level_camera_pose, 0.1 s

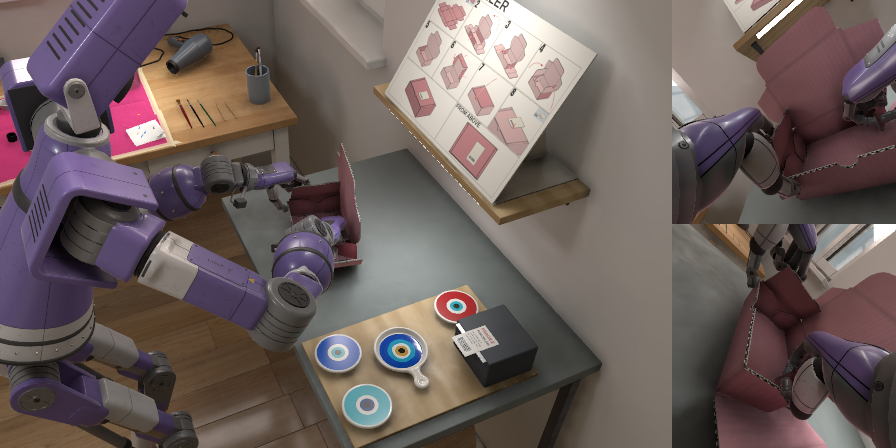R 0 1076 1114, 30 94 13, 16 -19 97, 0, tips 16 42 105, 19 57 108, 6 46 59, -10 43 56. L -99 1021 1243, 40 89 21, -79 45 -42, 39, tips 14 -10 125, 13 -84 126, 6 -43 67, -10 -40 60. Base. Camera 1891, 0 66 75, 100 0 0
R500769529530594513516481597000t500500500i500500500m500500500r500500500 L475755561540589521421545458039t500500500i500500500m500500500r500500500 B500500500

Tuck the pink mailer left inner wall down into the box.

R500773528528595512517483597000t504514491i503486490m500500503r500500501 L476756560541589520420545460038t502498500i502499500m500500501r500499500
